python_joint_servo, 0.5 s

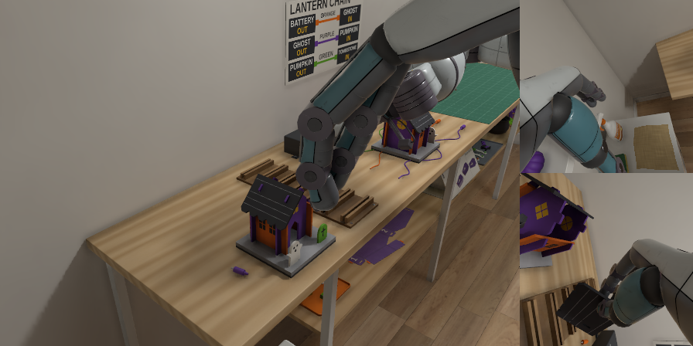R joints 117 48 -97 126 32 -93 52, 701 -191 207, 27 -55 -79, 95 28 12, 0, tips 22 48 153, 30 68 154, 5 67 154. L joints 43 91 26 110 94 -97 21, 504 545 525, 0 0 -100, -100 0 0, 119, tips 21 14 152, 30 -130 154, 6 -130 154. Torso joints 470. Base. Camera 528 810 667, 31 -83 -47, -94 -34 -2
right.servo_j([2.035, 0.834, -1.699, 2.202, 0.567, -1.623, 0.914])
right.gripper.move(0.000)
right.move_thumb(0.022, 0.048, 0.153)
right.move_index(0.030, 0.068, 0.154)
right.move_middle(0.005, 0.067, 0.154)
left.servo_j([0.758, 1.588, 0.448, 1.927, 1.636, -1.698, 0.366])
left.gripper.move(0.119)
left.move_thumb(0.021, 0.014, 0.152)
left.move_index(0.030, -0.130, 0.154)
left.move_middle(0.006, -0.130, 0.154)
torso.move(0.470)
base.move(0.000, 0.000, 0.000)

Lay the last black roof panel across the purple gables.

right.servo_j([2.080, 0.774, -1.792, 2.243, 0.479, -1.610, 0.660])
right.move_thumb(0.024, 0.065, 0.146)
right.move_index(0.030, 0.058, 0.150)
right.move_middle(0.006, 0.061, 0.152)
left.servo_j([0.759, 1.586, 0.449, 1.928, 1.635, -1.699, 0.367])
